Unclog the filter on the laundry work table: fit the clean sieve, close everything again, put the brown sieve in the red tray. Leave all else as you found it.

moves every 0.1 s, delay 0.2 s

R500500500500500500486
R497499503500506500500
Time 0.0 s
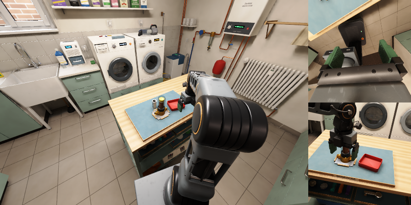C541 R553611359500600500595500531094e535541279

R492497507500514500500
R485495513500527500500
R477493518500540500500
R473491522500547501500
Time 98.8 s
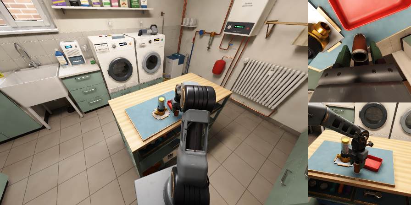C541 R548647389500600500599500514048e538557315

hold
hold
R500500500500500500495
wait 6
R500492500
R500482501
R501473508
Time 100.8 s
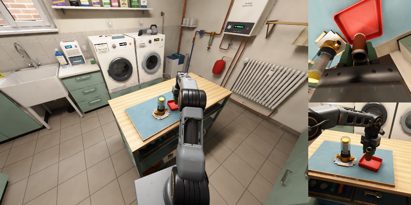C541 R551634412500600499599500514037e540571329

hold
hold
R500500500
R500501500
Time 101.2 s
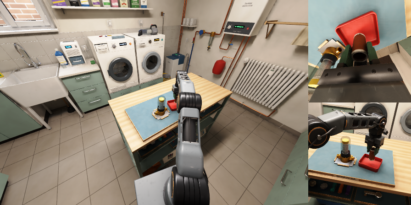C541 R552636418500600500599500514037e540578334

R500508500
R500515500
R500521500
R500522500
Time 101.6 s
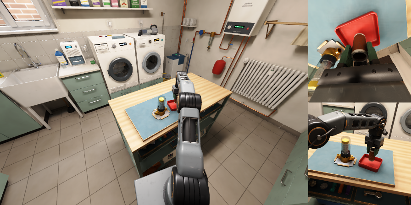C541 R552637418500600500599500514037e540578334

R500518500
R500510501500500500515
R500504500
hold
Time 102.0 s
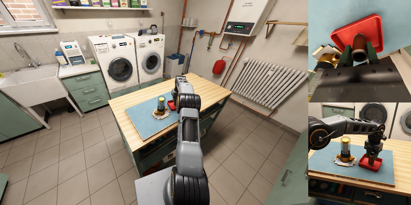C541 R552646418500600500599500514037e540580335

hold
hold
hold
hold
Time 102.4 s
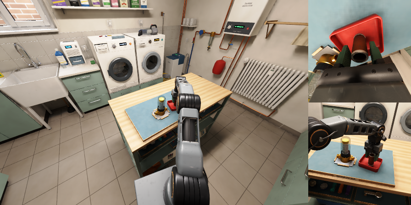C541 R552647418500600500599500514052e540581335

hold
R500490500
R500478500500500500540
R500464499500500500540
R500454499500500500540
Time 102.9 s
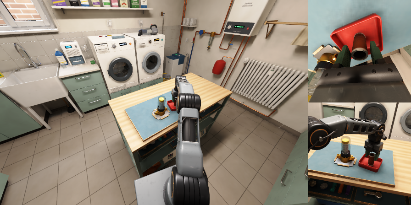C541 R552644418500600500599500514052e540580335

R500448498500500500540
R500447495500500501540
R499450488
R499455482
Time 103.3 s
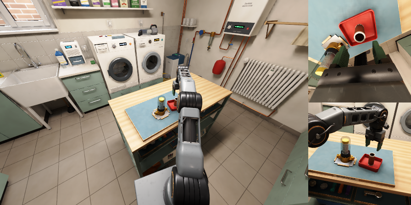C541 R552627417500600500599500514063e540577333

R498468479
R498482482
R499493489
hold
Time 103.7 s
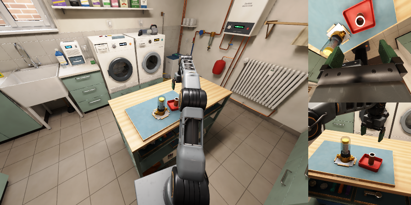C541 R551608411500600500599500514094e540569327

hold
R500500500
hold
hold
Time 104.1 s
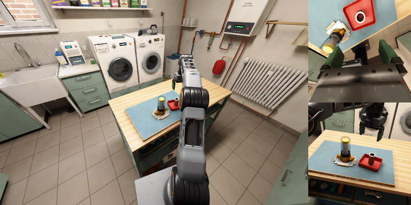C541 R551606408500600500599500514094e539565324

hold
hold
hold
hold
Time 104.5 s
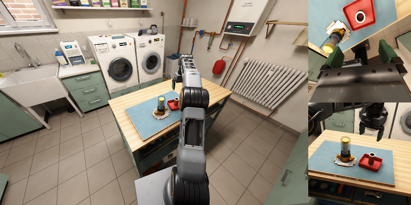C541 R551606408500600500599500514094e539565324

hold
hold
hold
hold
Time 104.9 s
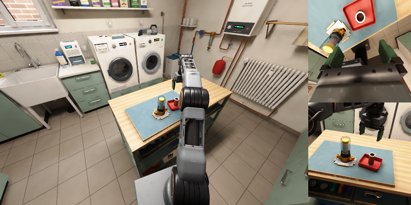C541 R551606408500600500599500514094e539565324

done
